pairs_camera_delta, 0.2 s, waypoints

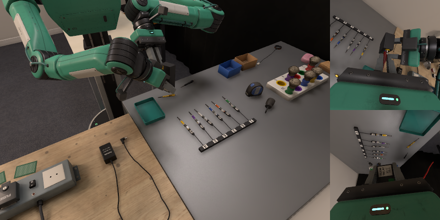R 5 -77 639, 54 28 80, -70 -38 60, 43. L -23 -149 638, 34 94 0, -70 25 -67, 10. Camera 630, -2 -70 -72

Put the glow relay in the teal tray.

R: position x=+3 y=+2 z=-2 rotation rx=+0.5 ry=-0.4 rz=+0.7 grip=-10 | L: position x=+0 y=+0 z=+3 rotation rx=-0.3 ry=-0.4 rz=+0.0 grip=-10
